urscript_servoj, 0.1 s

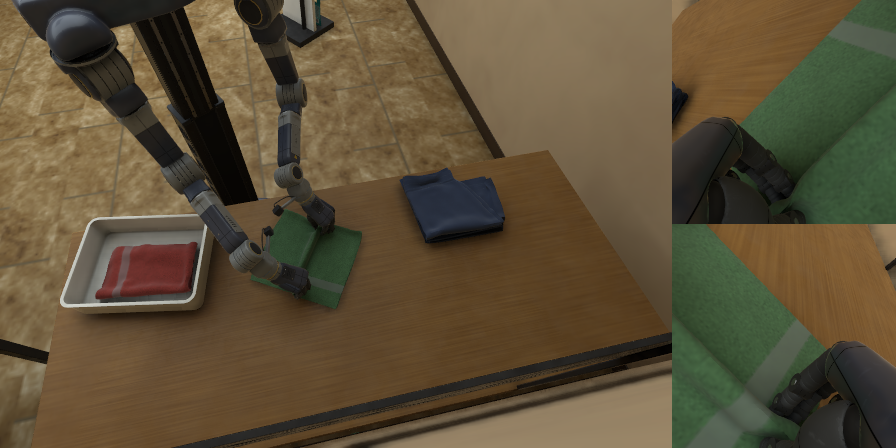R joints -11 24 15 50 26 -49 -58, 553 -100 24, 0 0 -100, 75 66 0, 9, tips 15 29 125, 22 53 126, 4 53 126, -13 48 122, -28 49 110. L joints 30 10 -72 73 -27 -59 71, 451 75 24, 1 -1 -100, -96 -29 0, 8, tips 14 -31 124, 19 -53 126, 4 -55 125, -13 -48 122, -28 -49 109. Torso joints 759. Base. Camera 942 -261 1079, -39 32 -86, 65 76 -1
servoj([-0.1999, 0.4236, 0.2547, 0.8681, 0.4529, -0.8474, -1.0041]) # right
rq_move(230) # right
set_thumb([0.015, 0.029, 0.125]) # right
set_index([0.022, 0.053, 0.126]) # right
set_middle([0.004, 0.053, 0.126]) # right
set_ring([-0.013, 0.048, 0.122]) # right
set_little([-0.028, 0.049, 0.110]) # right
servoj([0.5208, 0.1677, -1.2561, 1.2751, -0.4658, -1.0276, 1.2430]) # left
rq_move(234) # left
set_thumb([0.014, -0.031, 0.124]) # left
set_index([0.019, -0.053, 0.126]) # left
set_middle([0.004, -0.055, 0.125]) # left
set_ring([-0.013, -0.048, 0.122]) # left
set_little([-0.028, -0.049, 0.109]) # left
set_torso([0.759])
set_base([0.000, 0.000, 0.0000])

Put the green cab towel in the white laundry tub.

servoj([-0.1998, 0.4166, 0.2501, 0.9228, 0.4384, -0.8950, -0.9837]) # right
rq_move(255) # right
set_thumb([0.018, 0.059, 0.114]) # right
set_index([0.020, 0.037, 0.120]) # right
set_middle([0.004, 0.046, 0.122]) # right
set_little([-0.028, 0.050, 0.110]) # right
servoj([0.5324, 0.1551, -1.2479, 1.3248, -0.4633, -1.0750, 1.2142]) # left
rq_move(255) # left
set_thumb([0.018, -0.058, 0.114]) # left
set_index([0.019, -0.036, 0.119]) # left
set_middle([0.004, -0.048, 0.122]) # left
set_little([-0.027, -0.049, 0.109]) # left
set_base([0.000, 0.000, 0.0003])
